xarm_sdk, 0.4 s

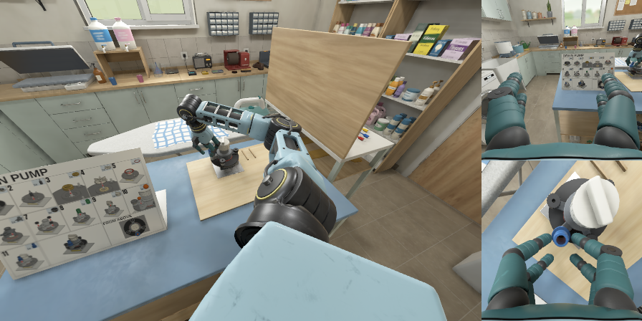R 443 -519 985, 0 -25 -97, -100 -2 1, 27, tips 18 -22 131, 19 22 131, -19 21 131, -19 -21 131. L 369 362 1201, 78 -63 -7, -63 -77 -6, 112, tips 19 66 131, 19 -66 131, -19 -66 131, -19 66 131. Base. Head -65 42. Camera 87 -76 1423, 31 -67 -67, -91 -42 0
right.set_servo_cartesian([442.6, -519.4, 984.5, 179.5, -14.7, -88.7])
right.set_gripper_position(208)
right.move_thumb(18.4, -21.9, 131.0)
right.move_index(18.6, 21.7, 131.2)
right.move_middle(-18.6, 20.8, 130.8)
right.move_ring(-18.6, -21.1, 131.2)
left.set_servo_cartesian([369.2, 361.8, 1201.2, -138.4, -84.5, -80.6])
left.set_gripper_position(850)
left.move_thumb(18.6, 66.1, 131.0)
left.move_index(18.6, -66.1, 131.0)
left.move_middle(-18.6, -66.1, 131.0)
left.move_ring(-18.6, 66.2, 131.0)
base.move(0.0, 0.0, 0.0)
head.move(-65.4, 42.2)

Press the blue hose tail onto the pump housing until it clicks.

right.set_servo_cartesian([437.3, -525.1, 1028.3, 179.5, -15.2, -85.7])
right.set_gripper_position(378)
right.move_thumb(18.4, -32.9, 131.0)
right.move_index(18.6, 32.7, 131.2)
right.move_middle(-18.6, 32.8, 130.8)
right.move_ring(-18.6, -33.1, 131.2)
left.set_servo_cartesian([369.3, 361.7, 1201.2, -137.9, -84.6, -81.2])
